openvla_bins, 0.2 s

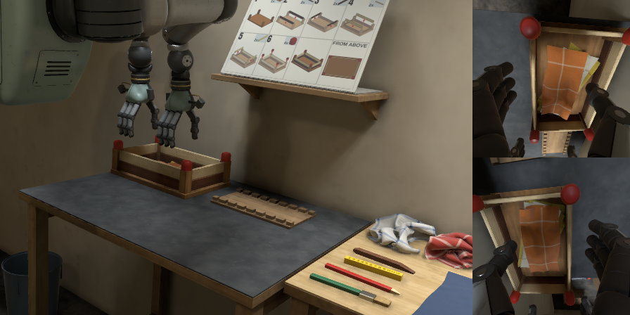R -167 -60 1497, -2 96 27, -62 20 -76, 101, tips 0 -60 145, 23 59 147, 0 59 147, -23 59 147. L -309 -97 1599, -4 95 30, 62 -21 76, 103, tips 0 60 146, 23 -60 147, 0 -60 147, -23 -60 147. Base. Camera 480, 9 -97 -24

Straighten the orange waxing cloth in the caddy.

117 128 108 128 128 129 244 128 124 128 128 134 128 128 134 128 128 133 129 114 128 109 128 128 130 245 128 132 128 128 123 128 128 123 128 128 124 128 128 128 128
